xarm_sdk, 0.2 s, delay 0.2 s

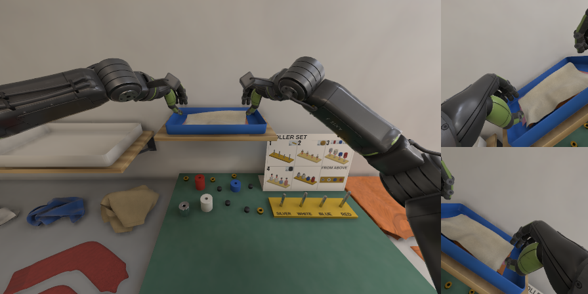R 624 -89 458, 50 21 -84, 84 14 53, 30, tips 15 25 124, 21 69 125, 4 69 125, -13 70 122, -28 72 110. L 624 133 458, 51 -21 -84, -83 15 -54, 30, tips 15 -24 124, 21 -69 126, 4 -69 125, -13 -70 122, -28 -72 109. Base. Head 0 32. Camera 111 0 612, 85 0 -52, 0 -100 0
right.set_servo_cartesian([623.8, -89.1, 458.2, 147.9, -6.1, 103.0])
right.set_gripper_position(262)
right.move_thumb(15.3, 24.7, 124.3)
right.move_index(21.2, 69.2, 125.3)
right.move_middle(3.8, 69.3, 125.1)
right.move_ring(-12.6, 69.6, 121.7)
right.move_little(-28.0, 71.8, 109.6)
left.set_servo_cartesian([624.4, 133.4, 458.5, -147.2, -6.0, -103.8])
left.set_gripper_position(262)
left.move_thumb(14.5, -24.4, 124.1)
left.move_index(21.0, -68.9, 125.5)
left.move_middle(4.2, -69.2, 125.0)
left.move_ring(-12.7, -69.5, 121.8)
left.move_little(-27.6, -71.6, 109.2)
base.move(0.0, 0.0, 0.0)
head.move(0.1, 31.5)

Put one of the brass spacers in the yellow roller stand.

right.set_servo_cartesian([620.0, -89.9, 464.4, 148.7, -6.2, 102.9])
right.set_gripper_position(268)
right.move_thumb(15.5, 24.5, 124.3)
right.move_index(21.1, 69.3, 125.2)
right.move_middle(3.8, 69.4, 125.0)
right.move_ring(-12.6, 70.0, 121.7)
right.move_little(-27.9, 72.0, 109.6)
left.set_servo_cartesian([620.6, 133.6, 464.7, -147.6, -6.0, -103.7])
left.set_gripper_position(265)
left.move_thumb(14.7, -23.9, 124.1)
left.move_index(21.0, -68.4, 125.5)
left.move_middle(4.2, -68.5, 125.0)
left.move_ring(-12.7, -69.9, 121.7)
left.move_little(-27.6, -71.1, 109.2)
base.move(0.1, 0.0, 0.0)
head.move(0.3, 31.6)
